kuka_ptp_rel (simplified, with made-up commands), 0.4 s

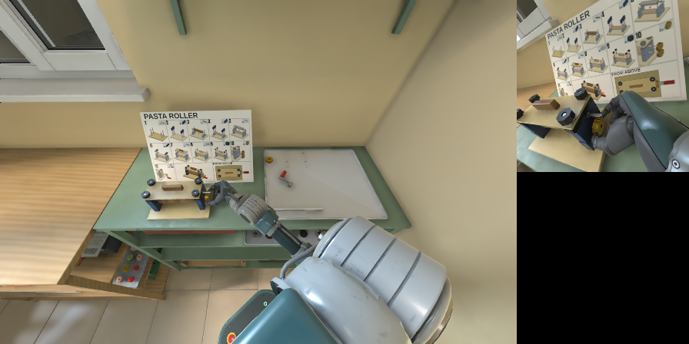R joints -13 16 -5 120 11 -41 73, 503 -125 50, 52 66 -54, 78 -62 0, 23, tips 15 20 124, 15 74 126, 6 43 72, -10 41 63, -21 39 56. Torso joints 722. Base. Head -39 50. Camera 111 -51 619, 50 -40 -77, -63 -78 0

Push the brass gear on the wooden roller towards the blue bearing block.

PTP_REL {A1 -2.66, A2 1.00, A3 0.96, A4 0.70, A5 0.96, A6 1.92, A7 -0.24}
GRIP(15.8)
SET_thumb({thumb_x 0.9, thumb_y 5.3, thumb_z 0.0})
SET_index({index_x 0.0, index_y -5.0, index_z 0.0})
SET_middle({middle_x 0.0, middle_y -0.1, middle_z 1.3})
SET_ring({ring_x 0.1, ring_y -0.6, ring_z 1.9})
SET_little({little_x -0.5, little_y 0.1, little_z 2.3})
